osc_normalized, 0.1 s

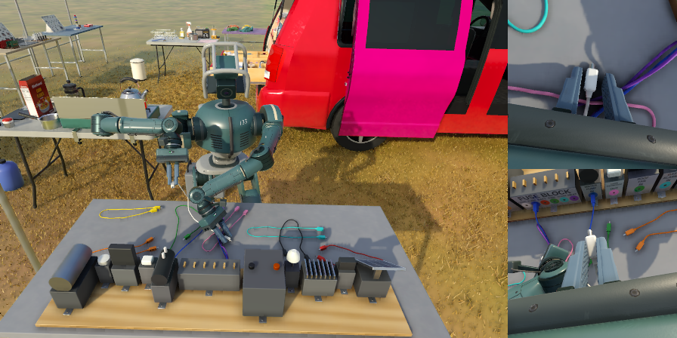R 408 -262 262, 64 -9 -77, -14 -99 0, 12. L 479 -84 16, 43 47 -77, 74 -68 0, 26. Base. Camera 1381 -211 894, -83 21 -52, 24 97 2

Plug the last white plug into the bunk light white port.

[0.000, 0.000, 0.000, 0.000, 0.000, 0.000, 1.00, -0.003, -0.002, 0.000, 0.000, 0.000, 0.000, 0.97, 0.000, 0.000, 0.000]
